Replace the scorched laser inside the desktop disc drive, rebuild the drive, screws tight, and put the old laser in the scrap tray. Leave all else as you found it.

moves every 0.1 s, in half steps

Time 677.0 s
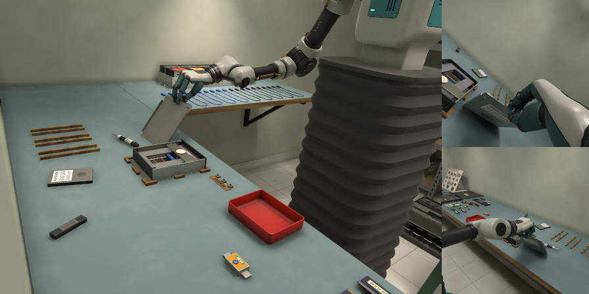C523 R473572510446580473439441448000t516540624i525550625m506551625r490543556l478542551e583536568

R545552528474492523500
R541554530470500523500
R537556529468504521500i495487495m499493496
R532558523470504519500
R528562515481502512500
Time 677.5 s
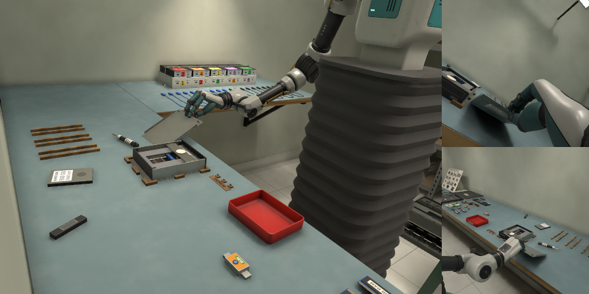C523 R482587517433559455452419467000t515539624i523550626m506551625r490543556l478542551e593540563

R521562510t504523489i497489494m500492495
R513556509
R509550505
R506544503i497489495m499493497
R504534500
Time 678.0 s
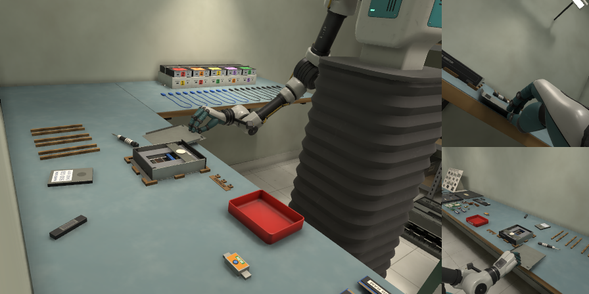C523 R485601519432557454453418468000t516537624i525549625m507551625r490543556l478542551e590545554

R502526500
R502518498
R500508498
Rm499494498
R500502500502500498500
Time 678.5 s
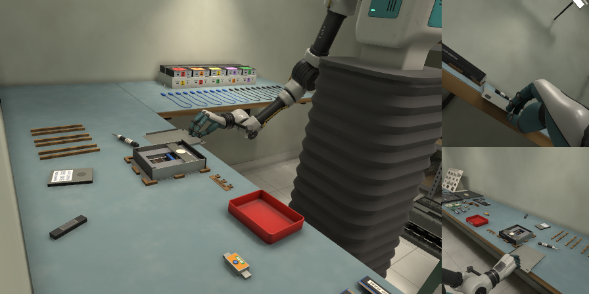C523 R485604519432556454453417468000t516536625i526549625m507552625r490543556l478542551e587546550

hold
R500502498
R500498498500500500500
hold
hold
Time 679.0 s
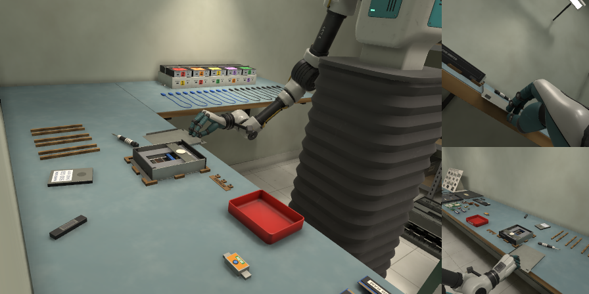C523 R485604519431555453454417469000t516536625i526549625m507552625r490543556l478542551e587546550

hold
Rt502524491i495491497m499495498
Rt501510497i498497499m499498499
Rt500499500i501500500m500501500
Rt500497500i502503500m501503500
Rt500496500i502505500m501505500
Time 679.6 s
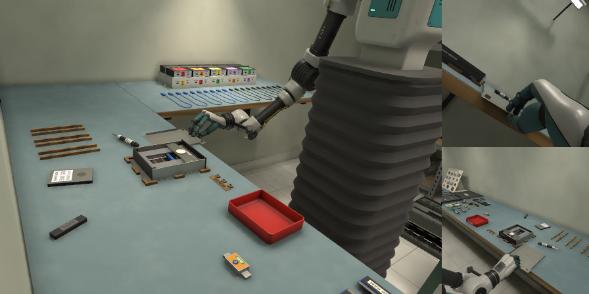C523 R486604519431556453454417469003t516534625i526551625m507553625r490543556l478542551e587546550

Rt500490499i500511499m500512500r500498504l500499503
Rt499494499i499518500r500499504
Rt499498500i499511500r500498507l501498506
Ri498504500m499503500r500500504l501499503
Ri498498500r500500503l500500503
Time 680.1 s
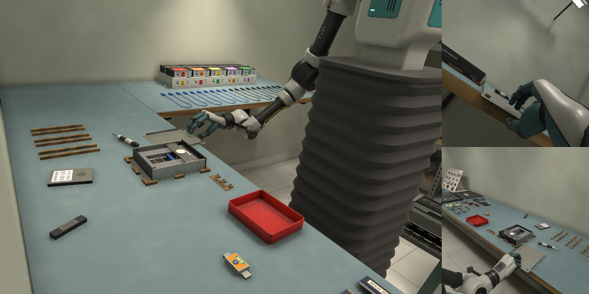C523 R485604519432556453453417469023t515528625i525566625m507565625r490541562l478540556e587546550

Rt500501500r500500502l500500502
hold
Rr500500502
Rr500500502l501500501
Rr500499501
Rr500499501
Rl500499501
R498498498
R496498498502500498500
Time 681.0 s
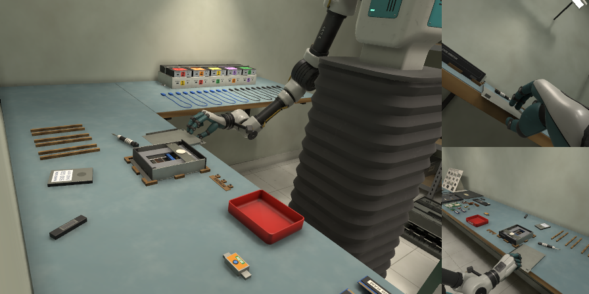C523 R485604519432556453453417469022t515528625i524565625m506565625r490540566l479539560e587546550

hold
hold
hold
R528490515
R549478531
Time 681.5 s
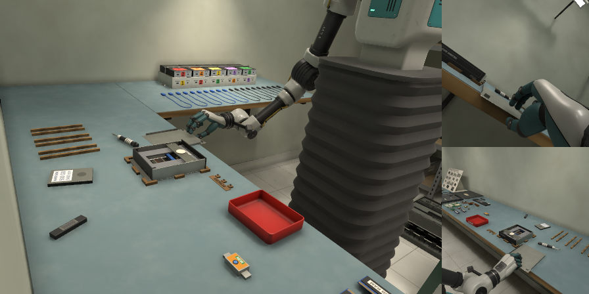C523 R486603520432557454453418468022t515528625i524565625m506565625r490540566l479539560e589545552

R543450528
R517418510
R504402502m500500501
R504406498
R501442494
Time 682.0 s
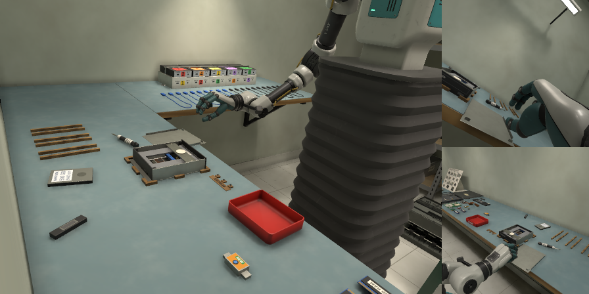C523 R493584525432557454452418468022t515528625i524565625m507566626r490540566l479539560e600535572

R499478494
R500494496
hold
hold
R495492468510492483500t500494500i500506501m500505500
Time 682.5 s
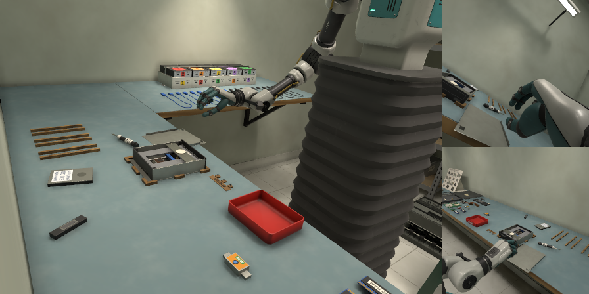C523 R493582524432557454453418468022t515529625i524565625m507565626r490540566l479539560e600533574

R490488441519486466500t500491500i500510501m500509500
R491486447517490468500i500508500
R499492464514494477500
R505492471512496481500
R504490476510498483500
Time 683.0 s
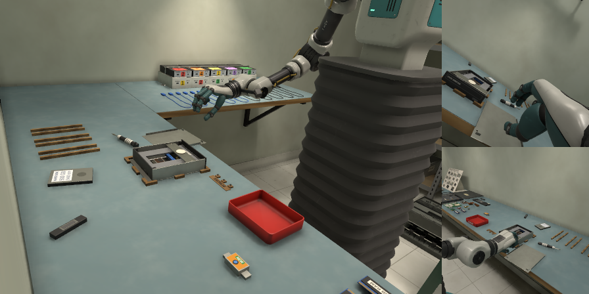C523 R492581513452577458438437453040t515520625i524574625m507574626r490540566l479539560e597531577

R504488476512500481500
R509488467515500472500
R516488462519504464500
R519488470520514460500
R519488486520526462500
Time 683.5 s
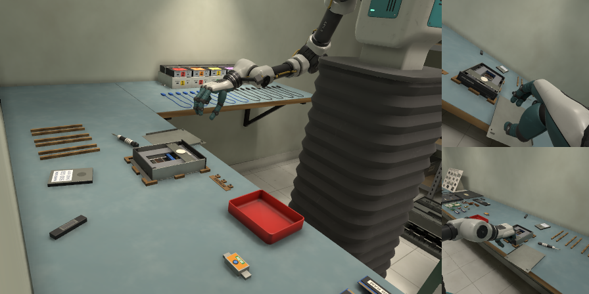C523 R496579506474592472422463450040t515520625i524574625m507574626r490540566l479539560e595534574

R514488503519538464500
R514490517517548464500
R515492529517556464500
R518492538519564466500
R521492546519572468500
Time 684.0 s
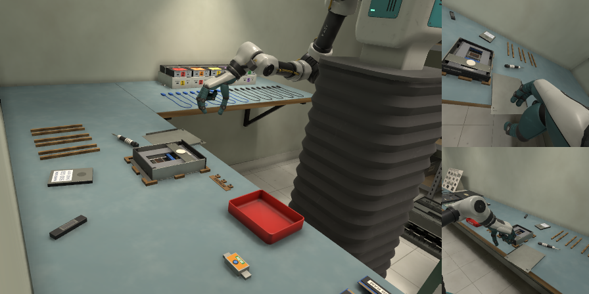C523 R501577512497600492401496488040t515520625i524574625m507574626r490540566l479539560e594542561

R520494540516564474500
R512496523511536487500
hold
hold
hold
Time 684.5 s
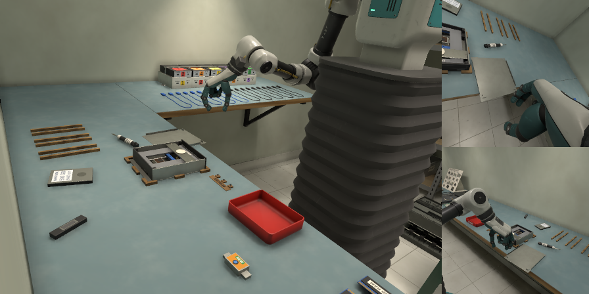C523 R504576519507600499402507517040t515520625i524574625m507574626r490540566l479539560e593545554

hold
hold
R500500496
hold
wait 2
B500499502
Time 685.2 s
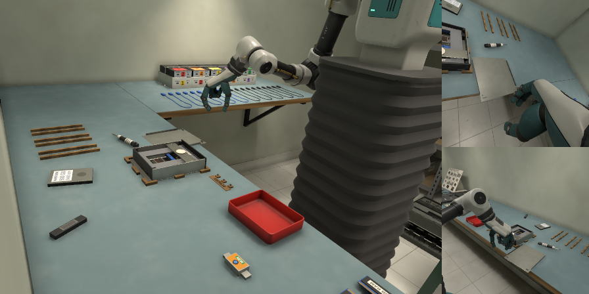C523 R504577518507600499402507517040t515520625i524574625m507574626r490540566l479539560e593545553

B499495510
B499490521
B499484533
B498478544
B497473554
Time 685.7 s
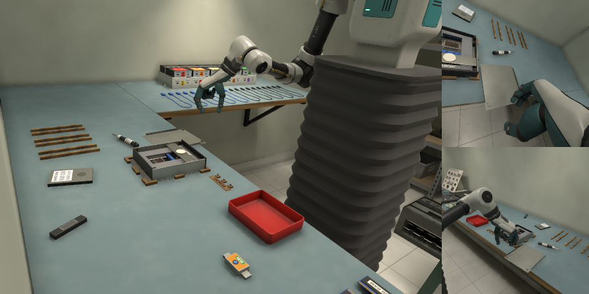C523 R497577512507600500400507505040t515520625i524574625m507574626r490540566l479539560e583545557

B498470563
B498467569
B498465573
B498463576
B498463577
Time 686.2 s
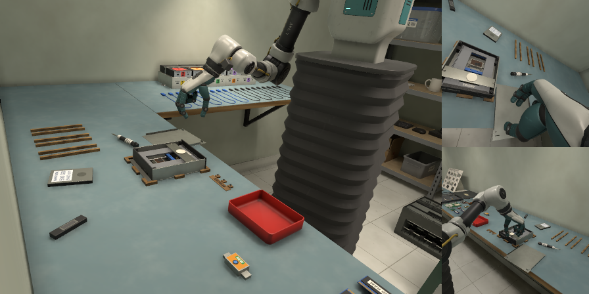C523 R485577494507600502403507478040t515520625i524574625m507574626r490540566l479539560e557545559

B498463576
B498465573
B498467568
B498471561
B498474553
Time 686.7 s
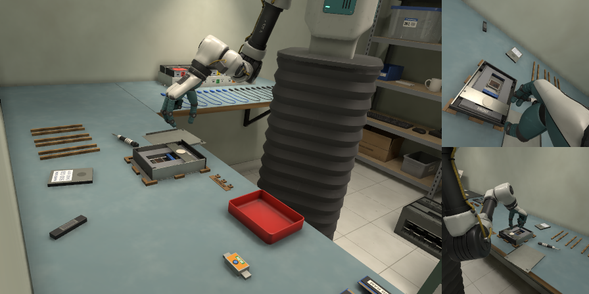C523 R478577474506600504411508454040t515520625i524574625m507574626r490540566l479539560e530545555

B498479543
B498485533
B499491521
R504496498500500500500 B500496509
hold
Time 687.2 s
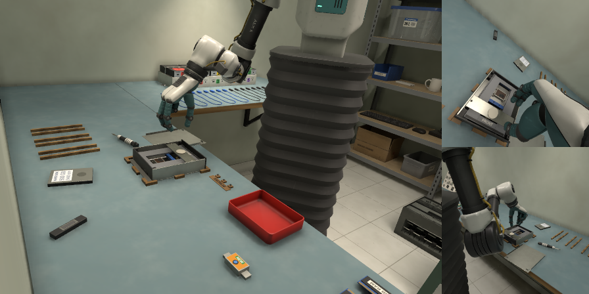C523 R477577466506600505416508446040t515520625i524574625m507574626r490540566l479539560e520546551

hold
hold
hold
R506530492500498500500
R513562482500496500500
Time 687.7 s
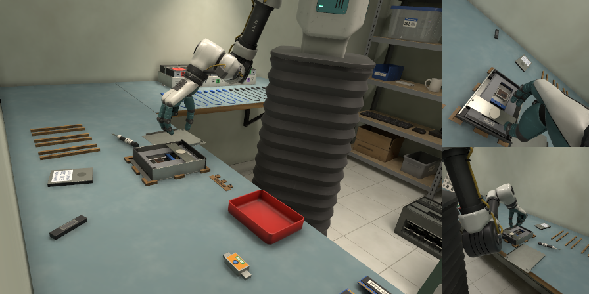C523 R478581466507600505416508446040t515520625i524574625m507574626r490540566l479539560e521546551

R516578479498496499500
R513572482500496500500
R508552489
R504526495
R501508498
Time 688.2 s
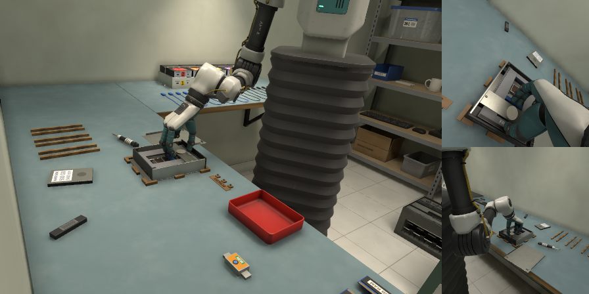C523 R480595463506600505418508444040t515520625i524574625m507574626r490540566l479539560e530549548

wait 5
R501496498
hold
hold
hold
hold
R504498498
hold
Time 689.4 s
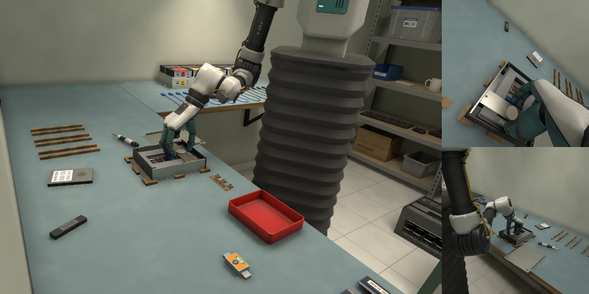C523 R480595463506600505418508444040t515520625i524574625m507574626r490540566l479539560e530549548

hold
hold
Rt500507500i500495500m500494500
hold
Rt500507500i500495500m500494500
Rt500505500i500495500m500494500
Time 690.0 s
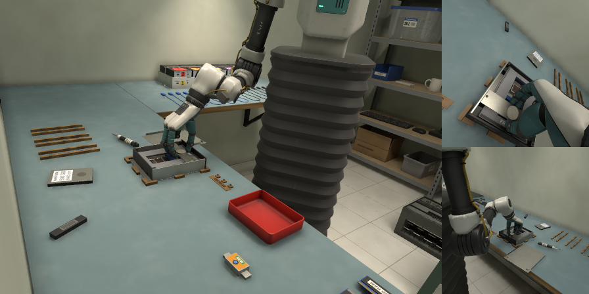C523 R480595463506600505418508444029t515525625i524569626m507569626r490540566l479539560e530549548

Rt500502499i500499500m500498499
Rt500506498i500498499m500497498r500500499l500501499
Rt501511497i499496498m499495497r500500497l501500497
Rt501513497i499495499m499494498l501500497
Rr500500497l501501497
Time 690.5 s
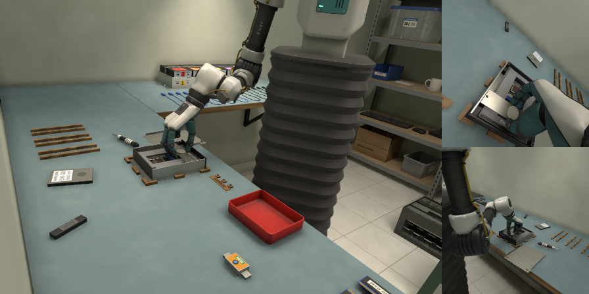C523 R480595463506600505418508444027t515527624i523568625m506568625r490540563l479539557e530549548

Rt501511497r500500497l501500497
Rr500500497l500500498
Ri500494499r500500497l500500498
hold
R501496498t501510498r500501497l500501498
R501494498
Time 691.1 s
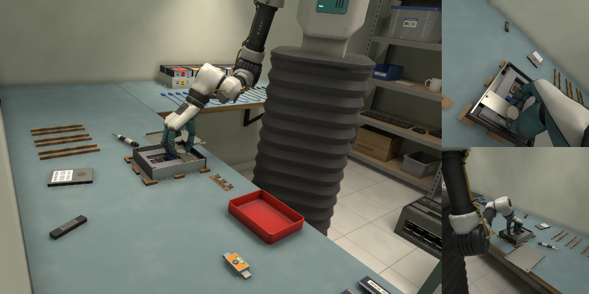C523 R480595463507600505418508444027t515527624i524568626m506568625r491540559l479540553e530549548

R501488498
R501484498m500494498r499501499l500501499
R503480500
R503476500
R501470498t501511497r500501499l500501499
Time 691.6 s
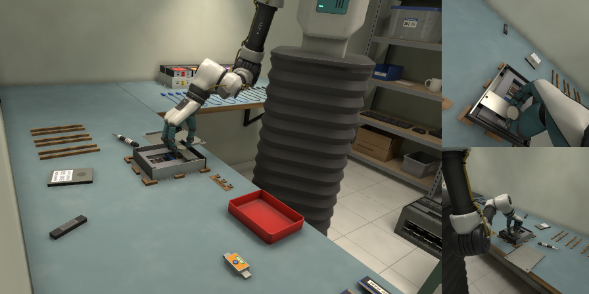C523 R480591463506600505418508444027t515527624i524568626m506568625r490541557l478541552e529548548

R501466498
R501470498
hold
R501494498
hold
hold
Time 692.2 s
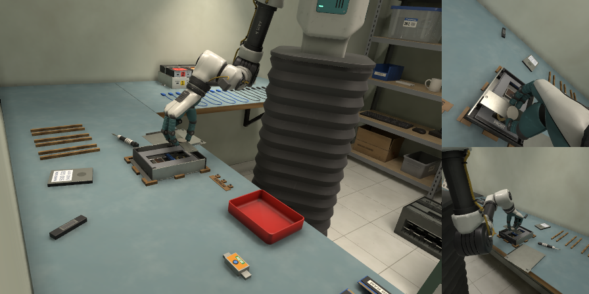C523 R480586463506600505418508444027t515527624i524568626m506568625r490542556l478542551e528548548

R456496519
R409494539
R382494552
R382496552
R385496551
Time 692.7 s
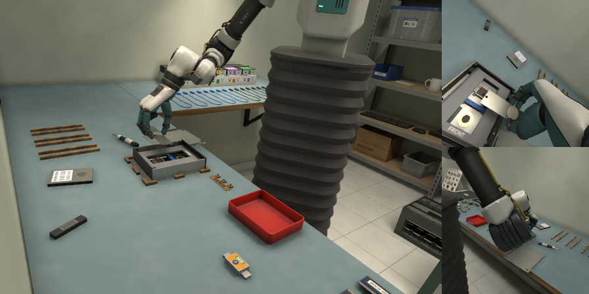C523 R458586472507600505418508444027t515527624i524568626m506568625r490542556l478542551e499532561

R386496550
R386494550
R383494550
R381496549
R380496551
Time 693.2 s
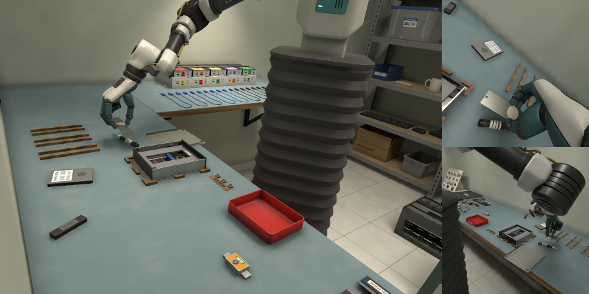C523 R427586486507600505418508444026t515527624i524568626m506568625r490542556l478542551e476504565

R382496552500502500500
R386496550
R389494549
R397498548
R424522536
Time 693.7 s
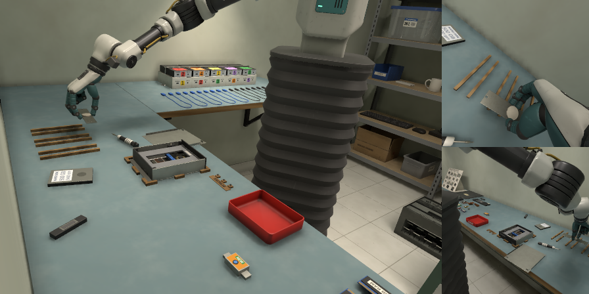C523 R395586500507600504417508445026t515527624i524568626m506568625r490542556l478542551e473505557

R461556519
R485568506
R501552498
R508530496
R508510499
